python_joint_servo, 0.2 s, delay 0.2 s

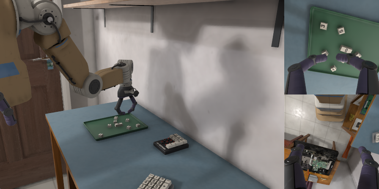R joints 118 -13 -89 90 -84 27 105, 283 26 336, 0 0 -100, 0 100 0, 126, tips 0 -74 146, 0 74 147. L joints -9 28 101 71 28 -101 -38, -99 695 54, 1 0 -100, 0 -100 0, 18, tips 0 17 130, 0 -17 130. Torso joints 600. Base. Camera 740 -11 514, -68 66 -31, 70 72 0
right.servo_j([2.053, -0.234, -1.560, 1.565, -1.464, 0.463, 1.827])
right.gripper.move(0.126)
right.move_thumb(0.000, -0.074, 0.146)
right.move_index(0.000, 0.074, 0.147)
left.servo_j([-0.165, 0.482, 1.766, 1.234, 0.490, -1.757, -0.657])
left.gripper.move(0.018)
left.move_thumb(0.000, 0.017, 0.130)
left.move_index(0.000, -0.017, 0.130)
torso.move(0.600)
base.move(0.000, 0.000, 0.000)

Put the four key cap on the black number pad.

right.servo_j([2.051, -0.234, -1.563, 1.562, -1.463, 0.463, 1.825])
left.servo_j([-0.262, 0.589, 1.990, 0.962, 0.646, -1.610, -0.517])
left.move_thumb(0.000, 0.017, 0.131)
left.move_index(0.000, -0.016, 0.130)
